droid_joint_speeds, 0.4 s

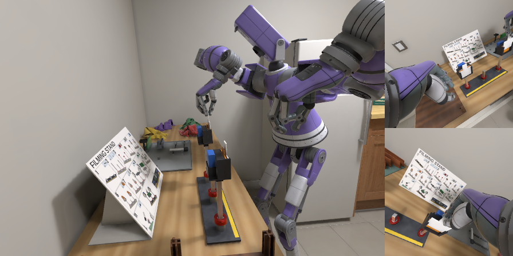R joints 138 11 -99 100 81 -98 113, 485 21 1125, -2 -2 -100, 88 -47 -1, 0, tips 15 37 125, 24 50 125, 7 51 124, -10 43 56. L joints 114 62 -59 49 104 -94 -34, 533 452 1160, -13 -22 -97, -86 51 0, 13, tips 15 -33 124, 24 -60 126, 6 -61 125, -10 -40 66. Torso joints 455. Base. Camera 914 755 1283, -42 -87 -25, -89 45 -6

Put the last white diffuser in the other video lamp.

[-0.03, -0.02, -0.03, 0.05, -0.05, 0.00, 0.08, 1.00, 0.000, 0.000, 0.000, 0.000, 0.000, 0.000, 0.000, 0.000, 0.000, 0.000, 0.000, 0.000, 0.00, 0.00, 0.00, 0.00, 0.00, 0.00, 0.00, 0.87, 0.000, 0.000, 0.000, 0.000, 0.000, 0.000, 0.000, 0.000, 0.000, 0.000, 0.000, 0.000, 0.000, 0.000, 0.000, 0.000]
